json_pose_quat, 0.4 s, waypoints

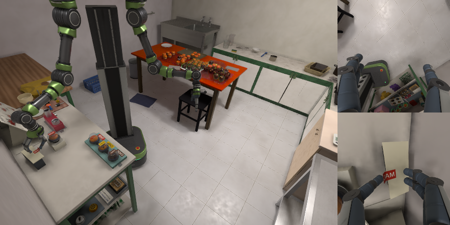R 504 -559 101, 29 -31 -91, 54 -73 42, 44, tips 0 -31 145, 12 29 147, -12 30 147. L 439 591 168, 3 2 -100, 96 -28 2, 126, tips 0 75 145, 12 -74 147, -12 -74 147. Base. Camera 1449 -52 1022, -72 30 -63, 34 94 5
{"right": {"position": [0.504, -0.559, 0.101], "rotation": [0.196, 0.925, 0.314, 0.090], "gripper": 0.044, "thumb": [0.000, -0.031, 0.145], "index": [0.012, 0.029, 0.147], "middle": [-0.012, 0.030, 0.147]}, "left": {"position": [0.439, 0.591, 0.168], "rotation": [0.002, 0.801, 0.599, 0.016], "gripper": 0.126, "thumb": [0.000, 0.075, 0.145], "index": [0.012, -0.074, 0.147], "middle": [-0.012, -0.074, 0.147]}, "base": [0.000, 0.000, 0.000]}

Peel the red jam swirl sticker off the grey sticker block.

{"right": {"position": [0.499, -0.553, 0.098], "gripper": 0.029, "thumb": [0.000, -0.024, 0.145], "index": [0.012, 0.022, 0.147], "middle": [-0.012, 0.021, 0.147]}, "left": {"rotation": [0.002, 0.801, 0.599, 0.015]}}
